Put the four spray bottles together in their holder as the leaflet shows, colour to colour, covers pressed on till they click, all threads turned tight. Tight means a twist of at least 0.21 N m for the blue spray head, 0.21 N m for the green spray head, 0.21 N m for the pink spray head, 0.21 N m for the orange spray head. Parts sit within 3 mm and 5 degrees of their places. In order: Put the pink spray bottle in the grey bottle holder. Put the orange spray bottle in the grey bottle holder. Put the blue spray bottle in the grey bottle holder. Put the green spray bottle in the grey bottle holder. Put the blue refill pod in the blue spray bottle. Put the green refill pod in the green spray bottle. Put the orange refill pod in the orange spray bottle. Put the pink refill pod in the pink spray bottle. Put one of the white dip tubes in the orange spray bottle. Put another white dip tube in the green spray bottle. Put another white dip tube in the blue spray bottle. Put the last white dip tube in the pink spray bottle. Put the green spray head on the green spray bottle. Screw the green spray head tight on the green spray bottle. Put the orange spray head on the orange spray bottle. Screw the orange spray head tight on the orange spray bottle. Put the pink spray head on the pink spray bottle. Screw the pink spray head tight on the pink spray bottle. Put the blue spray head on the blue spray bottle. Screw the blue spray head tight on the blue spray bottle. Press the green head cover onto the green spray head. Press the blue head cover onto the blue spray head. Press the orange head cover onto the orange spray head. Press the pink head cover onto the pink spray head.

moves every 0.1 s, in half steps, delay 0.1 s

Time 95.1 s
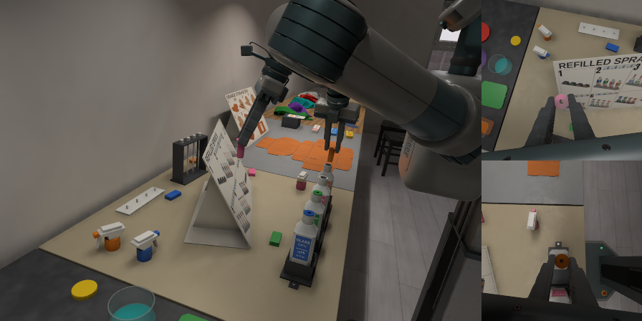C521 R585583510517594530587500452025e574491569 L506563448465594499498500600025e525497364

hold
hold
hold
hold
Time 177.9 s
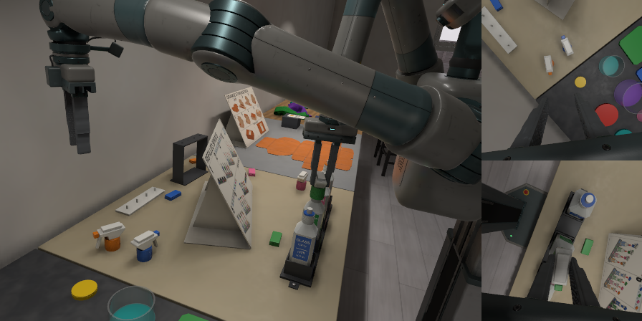C521 R561590452500600500401500511029e586445479 L419563415500600500563500422049e497502381

hold
hold
R503500501500496500540
R503500501500470500540
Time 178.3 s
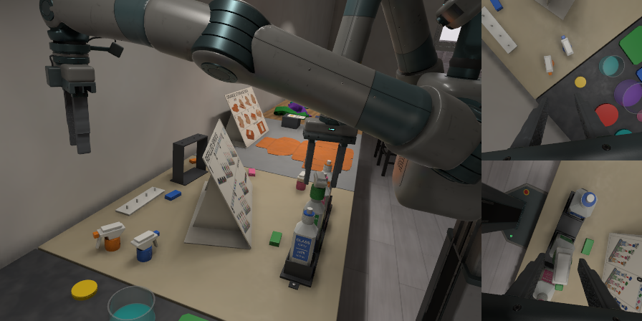C521 R562590452500600500401500511076e586445479 L419563415500600500563500422049e497502381

R503500501500438500519
R503498501500398500500e466514554
R503498501500368500500
R503498501500348500500e446530588
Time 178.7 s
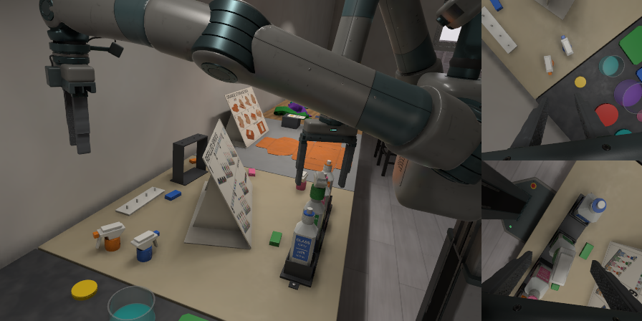C521 R562590452501600500403501478111e583446484 L419563415500600500563500422049e497502381

R502498504499338503500
R501498502499334503500
R501498502498334501500
R501500502500334500500
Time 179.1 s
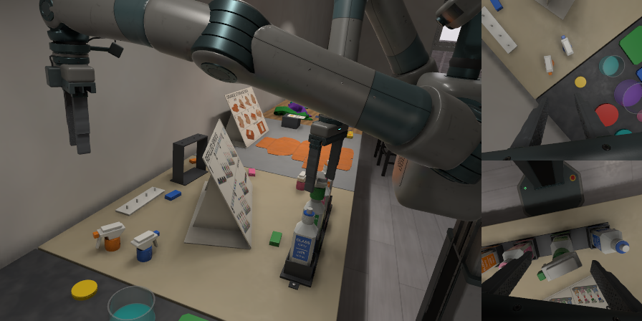C521 R562590452500600500453500412111e575452499 L419563415500600500563500422049e497502381

R501500502500334500500
R501500502500334500500
R501498502498334501500e449572578
R503498501498334501500
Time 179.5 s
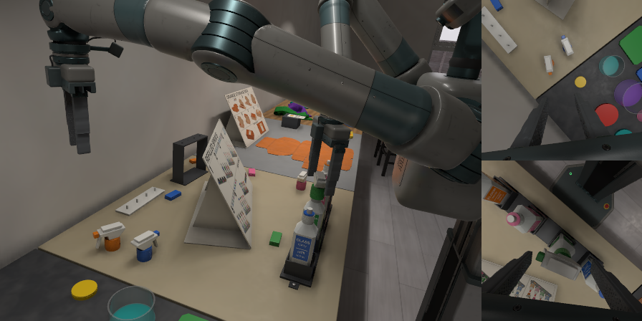C521 R562590453501600501539500408111e565463512 L419563415500600500563500422049e497502381

R503498501498334501500
R503500501500334500500e462568553
R502500499500332500500
R502500499500332500500e468562542
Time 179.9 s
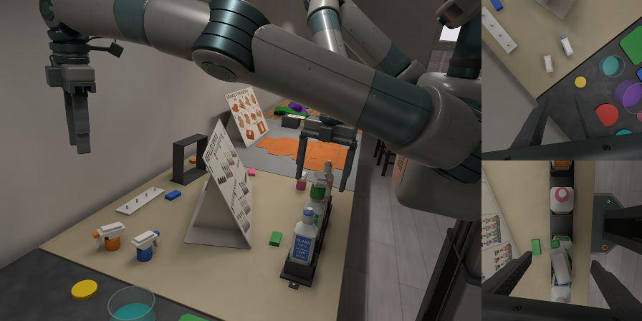C521 R562590453500600500596500471111e559472521 L419563415500600500563500422049e497502381

R502498499500332500500
R503498501500334500500e474558535
R503500501500334500500
R503500501500332500500e478556531
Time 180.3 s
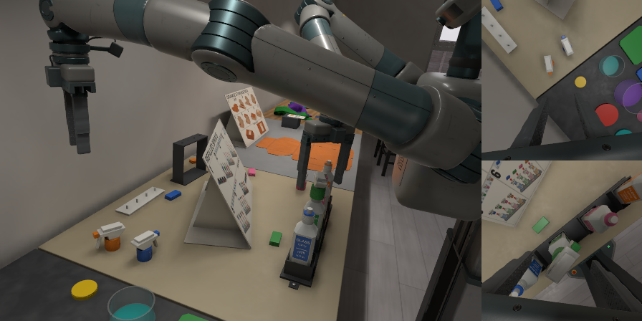C521 R562590452500600500583500556111e555481526 L419563415500600500563500422049e497501380

R503498501500332500500
R503498501500334500500e482550525
R504498500500338500500
R504500500500340500500e484546520
